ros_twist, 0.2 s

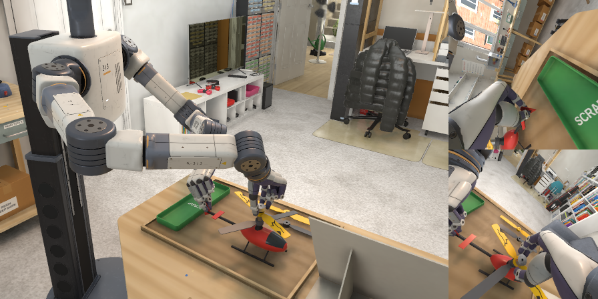R 636 -296 963, -1 -1 -100, 44 90 -1, 30, tips 15 24 124, 24 69 125, 7 69 126, -10 40 61, -22 40 56. L 482 -218 893, 39 -32 -86, 47 88 -11, 0, tips 15 -42 125, 16 -53 126, 6 -45 63, -10 -42 56, -22 -42 51. Base. Camera 669 -1157 1521, -14 90 -42, 99 16 3

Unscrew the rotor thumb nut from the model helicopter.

right_twist: {linear: {x: 0.000, y: 0.000, z: 0.000}, angular: {x: 0.01, y: 0.00, z: -1.50}}
right_gripper: {position: 0.029}
right_thumb: {thumb_x: 0.000, thumb_y: 0.000, thumb_z: 0.000}
right_index: {index_x: 0.000, index_y: 0.000, index_z: 0.000}
right_middle: {middle_x: 0.000, middle_y: 0.000, middle_z: 0.000}
right_ring: {ring_x: 0.000, ring_y: -0.001, ring_z: 0.007}
right_little: {little_x: 0.000, little_y: 0.000, little_z: 0.000}
left_twist: {linear: {x: 0.000, y: 0.000, z: 0.000}, angular: {x: 0.00, y: 0.00, z: 0.00}}
left_gripper: {position: 0.000}
left_thumb: {thumb_x: 0.000, thumb_y: 0.000, thumb_z: 0.000}
left_index: {index_x: 0.000, index_y: 0.000, index_z: 0.000}
left_middle: {middle_x: 0.000, middle_y: 0.000, middle_z: 0.000}
left_ring: {ring_x: 0.001, ring_y: -0.005, ring_z: 0.001}
left_little: {little_x: 0.000, little_y: 0.000, little_z: 0.000}
cmd_vel: {linear: {x: 0.000, y: 0.000}, angular: {z: 0.00}}
